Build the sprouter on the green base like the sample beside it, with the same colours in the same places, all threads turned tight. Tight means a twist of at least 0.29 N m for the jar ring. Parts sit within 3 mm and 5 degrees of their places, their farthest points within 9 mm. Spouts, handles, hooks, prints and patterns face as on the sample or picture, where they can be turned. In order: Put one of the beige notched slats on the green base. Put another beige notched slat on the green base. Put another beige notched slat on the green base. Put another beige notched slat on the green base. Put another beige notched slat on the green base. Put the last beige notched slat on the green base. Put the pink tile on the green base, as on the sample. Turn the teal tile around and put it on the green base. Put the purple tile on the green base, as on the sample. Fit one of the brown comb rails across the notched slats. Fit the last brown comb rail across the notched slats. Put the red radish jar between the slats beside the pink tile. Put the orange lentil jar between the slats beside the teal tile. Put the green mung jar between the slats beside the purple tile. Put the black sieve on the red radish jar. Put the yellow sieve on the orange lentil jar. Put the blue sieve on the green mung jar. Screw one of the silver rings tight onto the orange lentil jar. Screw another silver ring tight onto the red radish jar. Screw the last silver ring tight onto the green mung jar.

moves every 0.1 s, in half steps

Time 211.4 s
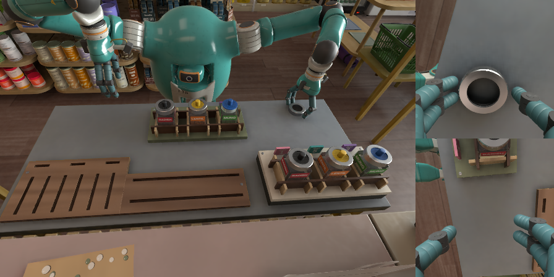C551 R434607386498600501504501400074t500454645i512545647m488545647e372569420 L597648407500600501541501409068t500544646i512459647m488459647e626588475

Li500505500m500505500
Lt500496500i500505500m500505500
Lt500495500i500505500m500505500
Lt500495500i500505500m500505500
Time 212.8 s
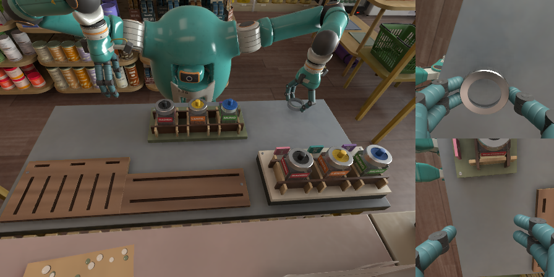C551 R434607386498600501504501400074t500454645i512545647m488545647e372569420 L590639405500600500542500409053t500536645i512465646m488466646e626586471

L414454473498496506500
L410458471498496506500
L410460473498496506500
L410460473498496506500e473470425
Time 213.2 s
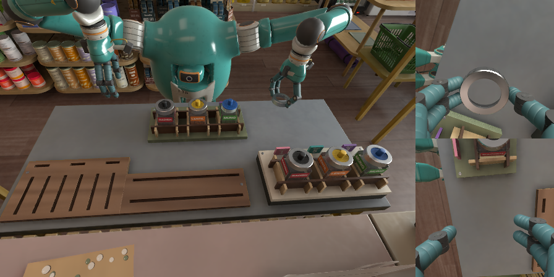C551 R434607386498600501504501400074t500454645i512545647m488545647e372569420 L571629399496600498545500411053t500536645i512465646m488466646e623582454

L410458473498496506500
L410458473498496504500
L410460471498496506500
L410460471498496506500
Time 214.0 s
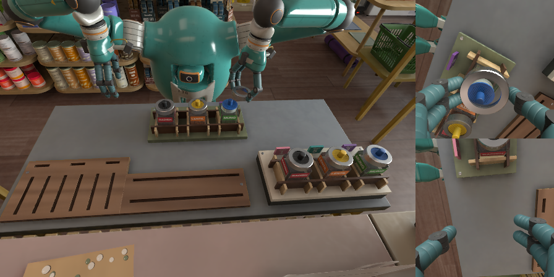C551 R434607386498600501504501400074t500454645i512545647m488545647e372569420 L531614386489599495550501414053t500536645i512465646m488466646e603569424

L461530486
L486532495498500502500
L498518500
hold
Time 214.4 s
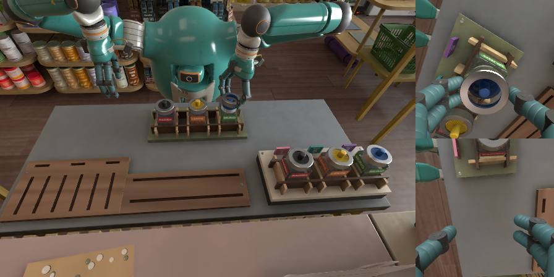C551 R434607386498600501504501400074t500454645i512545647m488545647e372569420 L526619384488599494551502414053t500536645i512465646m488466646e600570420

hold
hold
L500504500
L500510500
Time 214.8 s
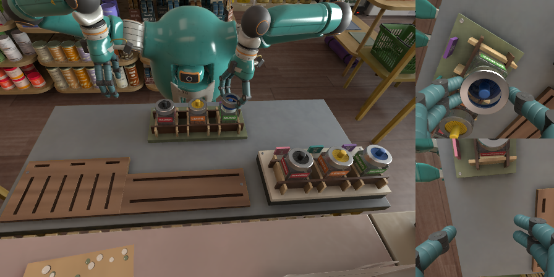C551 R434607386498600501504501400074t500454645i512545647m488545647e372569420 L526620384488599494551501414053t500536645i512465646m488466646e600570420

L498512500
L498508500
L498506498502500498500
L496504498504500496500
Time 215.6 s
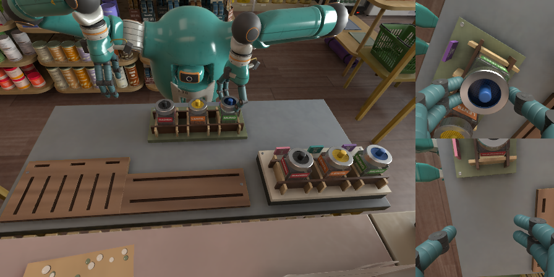C551 R434607386498600501504501400074t500454645i512545647m488545647e372569420 L525622384497600500551502414053t500536645i512465646m488466646e595569416

L500504500
L500506500
hold
hold
hold
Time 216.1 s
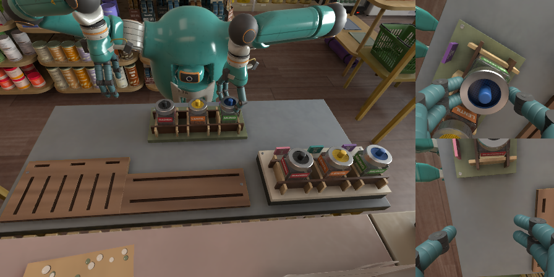C551 R434607386498600501504501400074t500454645i512545647m488545647e372569420 L525623384499600501551502414053t500536645i512465646m488465646e593569414

L500502500500542500500
L500502500500586500500
L500502500500602500500e501516490
L500502500500604500500
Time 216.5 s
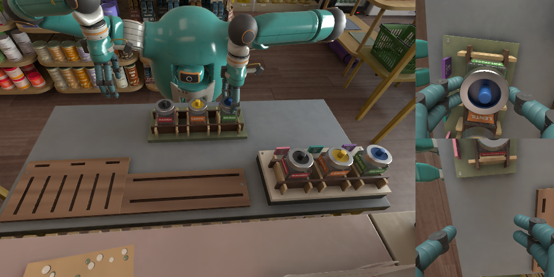C551 R434607386498600501504501400074t500454645i512545647m488545647e372569420 L525623384500600502503502400053t500536645i512465646m488465646e593572413

L500502500500604500500
L500502500500602500500
L500502500500602500500e497514490
L500502500500602500500
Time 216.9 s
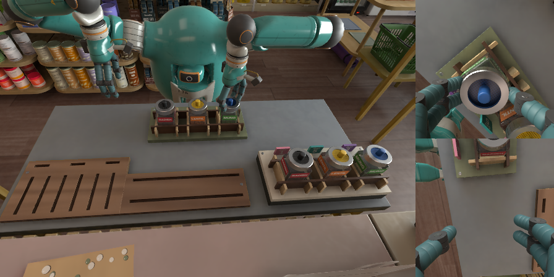C551 R434607386498600501504501400074t500454645i512545647m488545647e372569420 L525623384501600502432503427053t500536645i512465646m488465646e593576410

L500502500500604500500
L500502500500604500500
L500502502500602500500
L500502502500602500500e498514492
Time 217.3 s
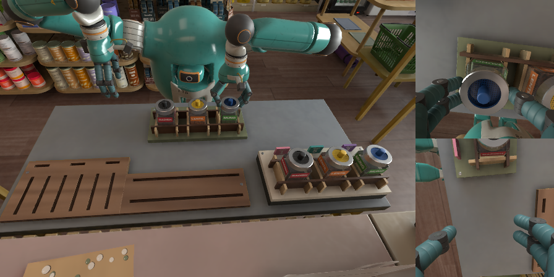C551 R434607386498600501504501400074t500454645i512545647m488545647e372569420 L524623384503600501400503496053t500536645i512465646m488466646e592580407

L500502502500604500500
L500502500500604500500e500506498
L500502500500602500500e502496504
L500502502500602500500
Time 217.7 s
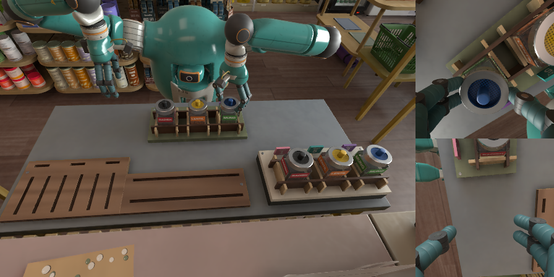C551 R434607386498600501504501400074t500454645i512545647m488545647e372569420 L524623384503600499426502567053t500536645i512465646m488465646e593581407

R500500500 L500502502502604500500e504510498
L502502500502604500500e504498504
L502502500500602500500
L502502500500602500500e504512498
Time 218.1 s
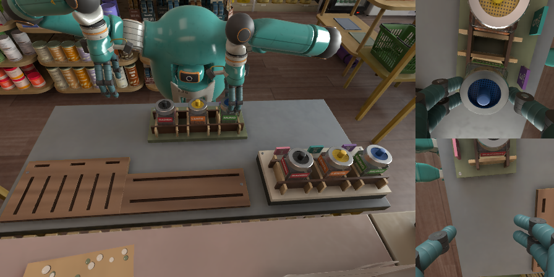C551 R434607386498600501504501400074t500454645i512545647m488545647e372569420 L525623384502600498494502600053t500536645i512465646m488465646e593583407

L502502500500604500500e504502502
L502502500500604500500e504500502
L502502500500602500500
L502502500500596500500e502514496
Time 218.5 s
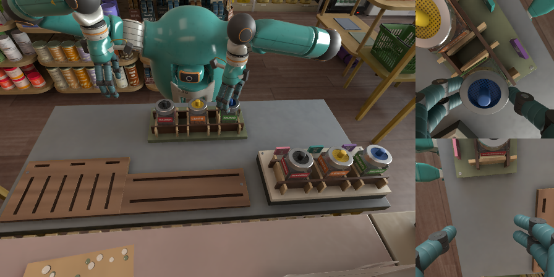C551 R434607386498600501504501400074t500454645i512545647m488545647e372569420 L525624384500600498566501575053t500536645i512465646m488465646e594584407

L502502500500560500500
L500502500500520500500
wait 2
Lt500483497i500514498m500514498
Lt500494499i500505499m500505499
Lt500501500i500499500m500499500
Lt500502500i500498500m500498500
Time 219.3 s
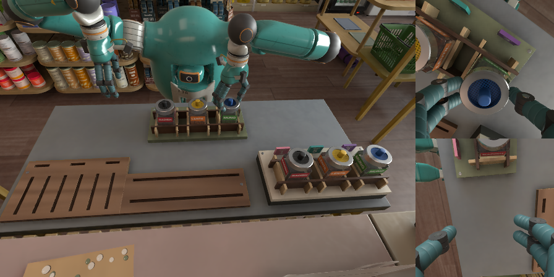C551 R434607386498600501504501400074t500454645i512545647m488545647e372569420 L525624384500600498584501555057t500538645i512464646m488464646e594585406

Lt500503500i500497500m500497500
Lt500504500i500496500m500496500
Lt500508500i500491500m500491500
Li500493500m500493500
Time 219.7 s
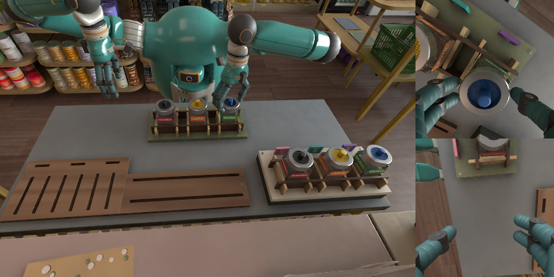C551 R434607386498600501504501400074t500454645i512545647m488545647e372569420 L525624384500600498583501555068t500543645i512458647m488458646e594585406

Lt500504500
hold
L500500500500494500500
L500498500502456500500
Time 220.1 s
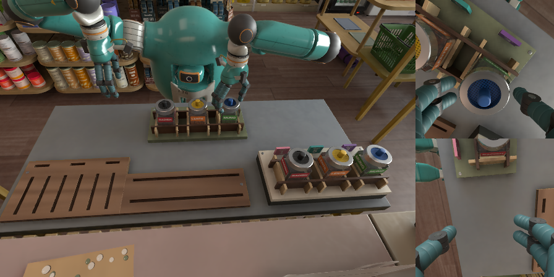C551 R434607386498600501504501400074t500454645i512545647m488545647e372569420 L525624384500600498580501560073t500546645i512455646m488455646e594585406

L500498500502416500500
L500498502502396500500
L500498502502394500500e503476512
L498498500502394502500
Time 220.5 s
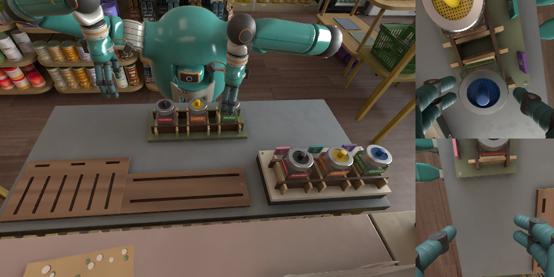C551 R434607386498600501504501400074t500454645i512545647m488545647e372569420 L525623385501600500516500599073t500546645i512455646m488455646e594581408

L498500500502392502500
L498502500502392500500e501480510
L498498498500394500500
L498498498500394500500
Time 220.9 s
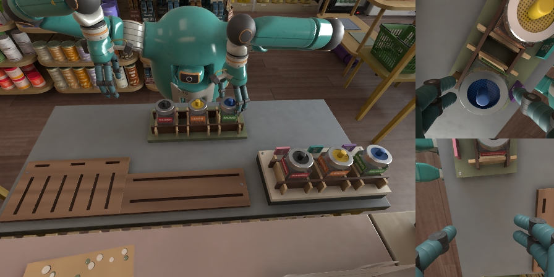C551 R434607386498600501504501400074t500454645i512545647m488545647e372569420 L524623384500600500439500579073t500546645i512455646m488455646e594577410

L500500500500392500500
L500502500500392500500e499476512
L498500498500394500500
L498498498500394500500
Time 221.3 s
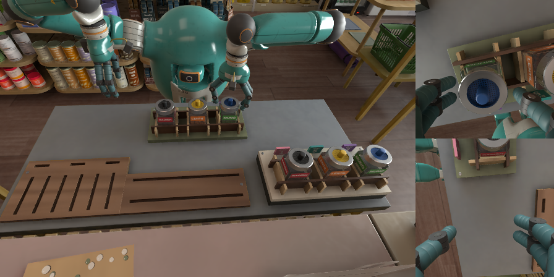C551 R434607386498600501504501400074t500454645i512545647m488545647e372569420 L524623384501600500401501511073t500546645i512455646m488455646e593572412

L500502498500392500500
L500500498500394500500e497478512
L500500500500394500500
L502498500500392500500
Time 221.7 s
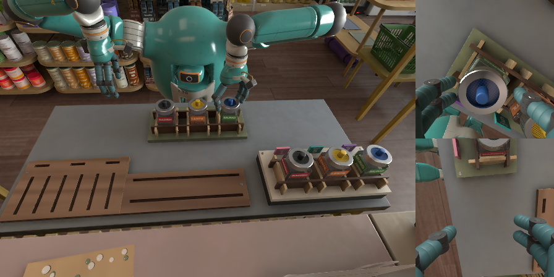C551 R434607386498600501504501400074t500454645i512545647m488545647e372569420 L524624384501600500424501436073t500546645i512455646m488455646e593568414

L502498498500392500500e497480512
L502500498502392502500
L500500500500394502500
L502500500500394500500e495476514
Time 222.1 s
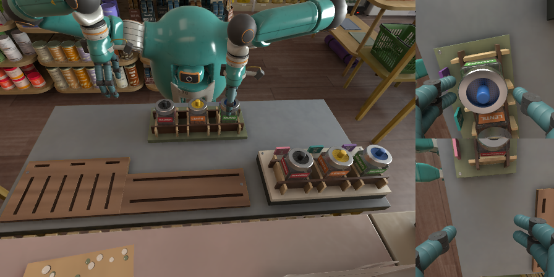C551 R434607386498600501504501400074t500454645i512545647m488545647e372569420 L525623384500600500494500400073t500546645i512455646m488455646e592565416

L502500500502394500500
L500500500502394500500
L500502500500394500500
L502500502500392500500e491476517
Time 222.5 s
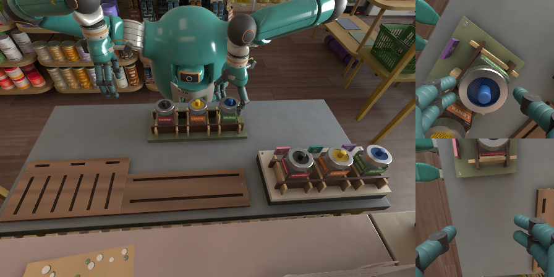C551 R434607386498600501504501400074t500454645i512545647m488545647e372569420 L525624384500600500568500427073t500546645i512455646m488455646e591560419

L502500502500392500500
L500498502500394500500
L500498502502402500500
L500500500502438500500
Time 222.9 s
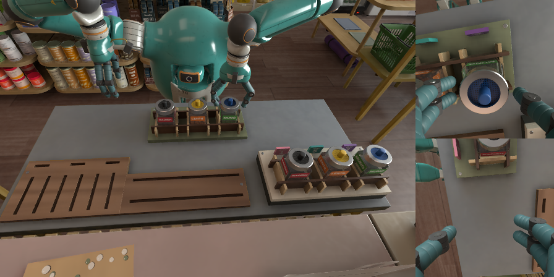C551 R434607386498600501504501400074t500454645i512545647m488545647e372569420 L525623384501600500600499492073t500546645i512455646m488455646e589556422

L500500498500478500500
L500500500
hold
Lt500495500i500504500m500505500
Lt500494500i500505500m500506500
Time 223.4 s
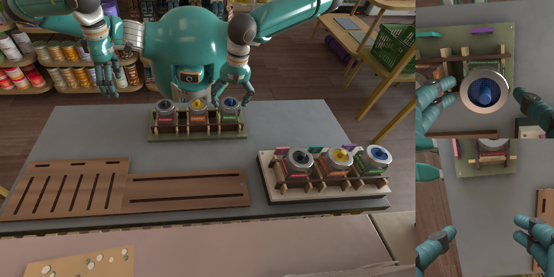C551 R434607386498600501504501400074t500454645i512545647m488545647e372569420 L525623384501600500600499496072t500545645i512456646m488456646e589555423

Li500505500
Lt500495500i500505500m500505500
Lt500495500i500505500m500505500
Lt500495500i500505500m500505500
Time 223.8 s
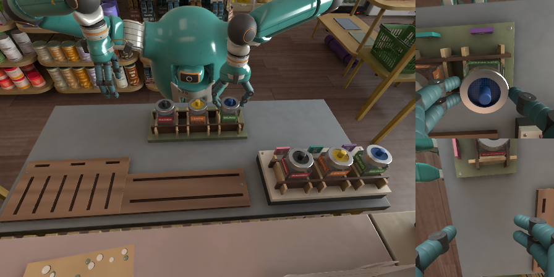C551 R434607386498600501504501400074t500454645i512545647m488545647e372569420 L525623384501600500600499496059t500539645i512462646m488462646e589555423

Lt500500501i500505500m500505500
Lt500495500
Lt500481496i500513498m500513498
Lt500468490i500522495m500522495
Lt500465488i500526494m500525494
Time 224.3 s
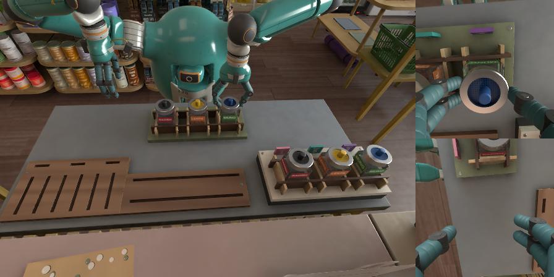C551 R434607386498600501504501400074t500454645i512545647m488545647e372569420 L525623384501600500600499496054t500536645i512464646m488465646e589555422

Lt500465488i500528493m500528493
Lt500466488
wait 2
L500502500500544500500e502504496
L500502498500588500500
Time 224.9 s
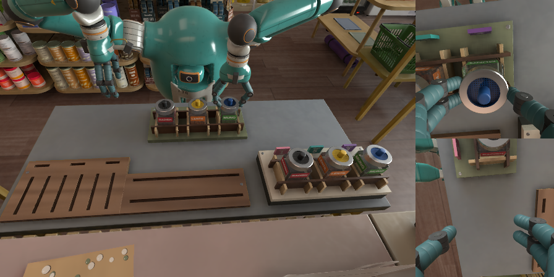C551 R434607386498600501504501400074t500454645i512545647m488545647e372569420 L525623384501600500599500483053t500535645i512464646m488465646e589556422

L500502498500602500500
L500502498500604500500
L500502498500606500500e505518488
L498502500500604500500
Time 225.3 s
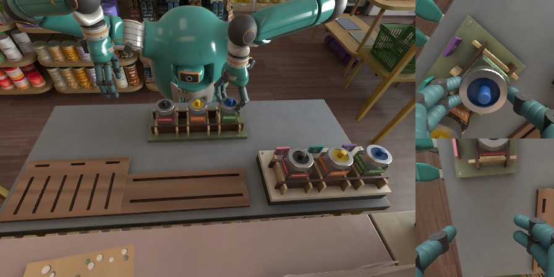C551 R434607386498600501504501400074t500454645i512545647m488545647e372569420 L525624384500600501558501418053t500535645i512464646m488465646e591560419

L498502500500604500500
L498502500500604500500
L500502500498604500500e503516490
L500502502498606500500
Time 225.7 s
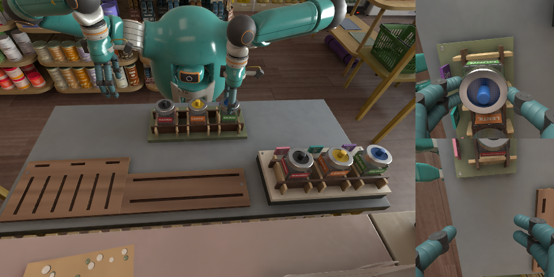C551 R434607386498600501504501400074t500454645i512545647m488545647e372569420 L524624384501600501483501401053t500535645i512464646m488465646e592565416

L498502502500606500500
L500502502500604498500
L500502502498604500500e504514494
L500502502500604500500
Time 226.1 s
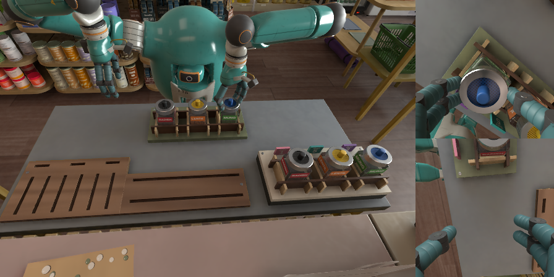C551 R434607386498600501504501400074t500454645i512545647m488545647e372569420 L524624384502600501418502443053t500535645i512464646m488465646e592569414

L500502502500604500500
L500502502500606500500
L502502502500606502500e506518494
L502502502500604502500
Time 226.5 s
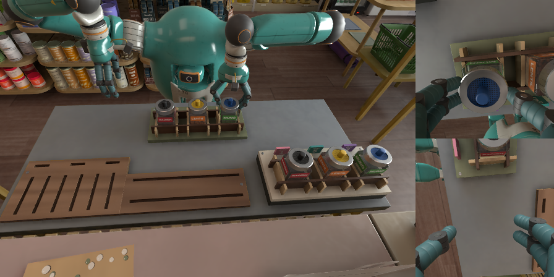C551 R434607386498600501504501400074t500454645i512545647m488545647e372569420 L524624385502600500402502519053t500535645i512464646m488465646e593573411

L502502502500604500500
L502502500500604500500e506518494
L502502500500604500500
L502502500500604500500
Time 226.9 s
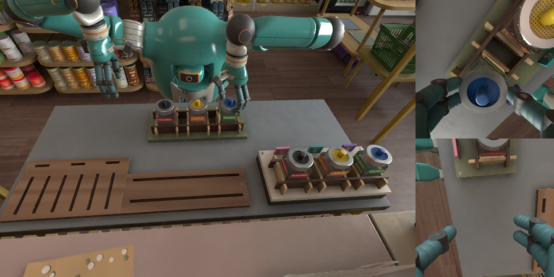C551 R434607386498600501504501400074t500454645i512545647m488545647e372569420 L525624385501600499444501583053t500535645i512464646m488465646e594577410

L502502500500606500500e506520494
L502502500502606500500
L504502500502604500500
L502502498500604500500e502516494
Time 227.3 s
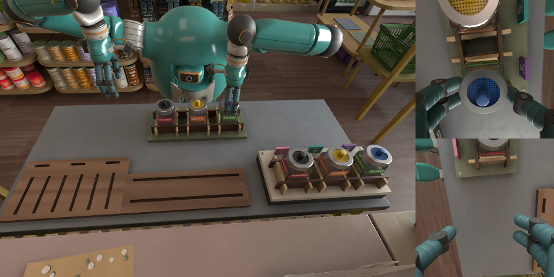C551 R434607386498600501504501400074t500454645i512545647m488545647e372569420 L525624385501600499520500598053t500535645i512464646m488465646e594582408

L502502498500606500500
L502502500502598500500
L502502500502560500500
hold
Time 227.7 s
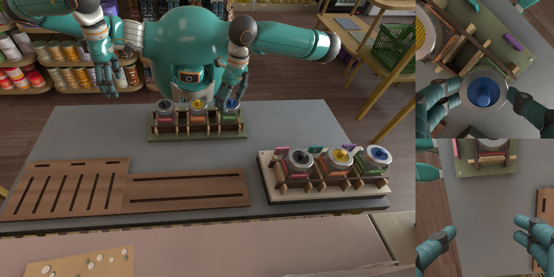C551 R434607386498600501504501400074t500454645i512545647m488545647e372569420 L525624384500600500575500566053t500535645i512464646m488465646e594586406

L502502500500504500500
hold
hold
L500502500500510498500
